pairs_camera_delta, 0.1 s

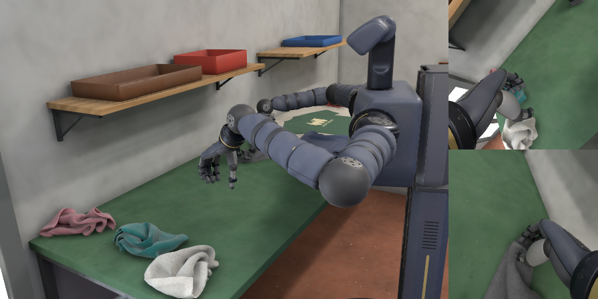R 90 23 1841, 4 95 32, -94 14 -31, 25, tips 15 26 124, 21 65 125, 4 66 125, -12 66 122, -28 66 110. L -2 85 1167, 5 95 32, 63 22 -74, 52, tips 15 -13 124, 21 -80 125, 4 -80 125, -13 -81 122, -27 -83 109. Base. Camera 647, -5 -95 -32

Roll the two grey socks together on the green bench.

R: position x=-3 y=+0 z=-2 rotation rx=+0.0 ry=+0.0 rz=+0.1 grip=+6 thumb thumb_x=+0 thumb_y=-3 thumb_z=-1 index index_x=+0 index_y=+4 index_z=+0 middle middle_x=+0 middle_y=+3 middle_z=+0 ring ring_x=+0 ring_y=+4 ring_z=+0 little little_x=+0 little_y=+5 little_z=+0 | L: position x=+0 y=+0 z=+0 rotation rx=+0.1 ry=+0.0 rz=+0.0 grip=+1 thumb thumb_x=+0 thumb_y=+0 thumb_z=+0 index index_x=+0 index_y=+0 index_z=+0 middle middle_x=+0 middle_y=+1 middle_z=+0 ring ring_x=+0 ring_y=+0 ring_z=+0 little little_x=+0 little_y=+0 little_z=+0 | base forward=+0 left=+0 turn_left=+0.0
